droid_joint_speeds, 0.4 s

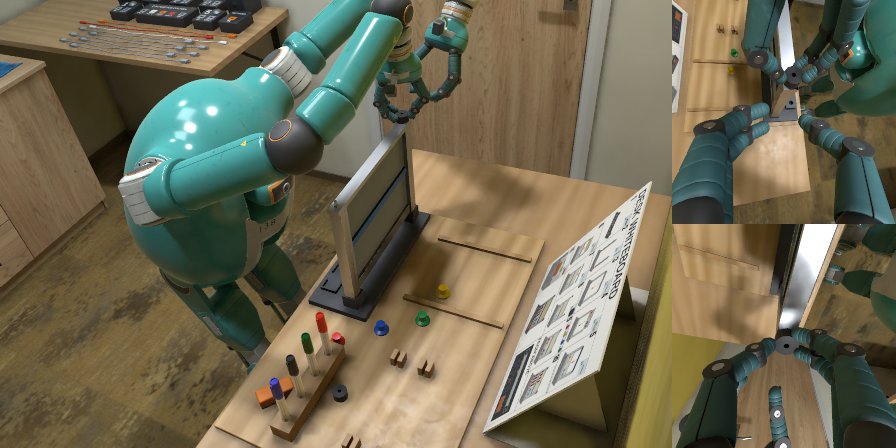R joints 130 19 -56 68 107 -103 -112, 402 158 309, -6 17 -98, -96 -30 1, 17, tips 0 -17 145, 12 16 146, -12 18 146. L joints 135 90 -96 94 -28 91 -149, 422 229 322, -20 -60 -78, -98 12 16, 32, tips 0 25 145, 12 -24 146, -12 -24 146. Torso joints 430. Base. Camera 901 -824 980, -45 61 -65, 86 48 -14

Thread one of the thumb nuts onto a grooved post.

[-0.02, -0.02, -0.01, -0.07, 0.06, -0.01, -0.03, 0.98, 0.000, 0.000, 0.000, 0.000, 0.000, 0.000, 0.000, 0.000, 0.000, -0.01, 0.00, 0.00, -0.01, 0.00, 0.00, -0.01, 0.75, 0.000, 0.000, 0.000, 0.000, 0.000, 0.000, 0.000, 0.000, 0.000, 0.001, 0.000, 0.000, 0.000]
